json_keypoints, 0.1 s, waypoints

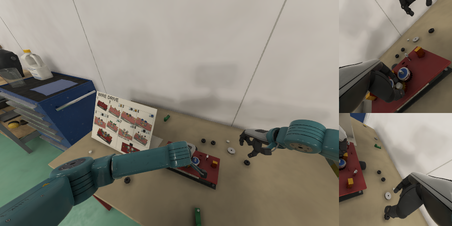R 409 -369 165, 0 0 -100, 100 0 0, 27, tips 15 18 124, 15 76 125, 7 43 74. L 422 -125 87, 0 0 -100, -87 50 0, 13, tips 15 -27 124, 15 -66 125, 7 -43 74. Base. Camera 131 -9 601, 79 -9 -61, -11 -99 0
{"right": {"points": [409.6, -368.9, 284.5, 385.9, -369.5, 164.5, 432.9, -369.4, 164.5], "thumb": [15.1, 17.7, 124.2], "index": [14.8, 76.2, 125.3], "middle": [6.7, 43.3, 74.2]}, "left": {"points": [422.0, -124.5, 206.9, 408.1, -116.4, 86.9, 436.4, -132.8, 87.0], "thumb": [15.1, -27.1, 124.1], "index": [15.1, -66.3, 125.3], "middle": [6.5, -43.3, 73.9]}, "base": [0.0, 0.0, 0.000]}

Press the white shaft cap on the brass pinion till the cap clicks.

{"right": {"points": [409.6, -369.0, 284.5, 385.6, -369.5, 164.5, 433.3, -369.4, 164.4], "thumb": [15.2, 17.1, 124.2], "index": [14.8, 76.3, 125.3], "middle": [6.7, 43.3, 74.3]}, "left": {"points": [423.0, -124.9, 206.2, 411.2, -118.9, 86.2, 434.6, -132.4, 86.3], "thumb": [15.1, -31.0, 124.1], "index": [15.1, -61.4, 125.3], "middle": [6.5, -43.3, 74.0]}, "base": [0.0, 0.2, 0.000]}
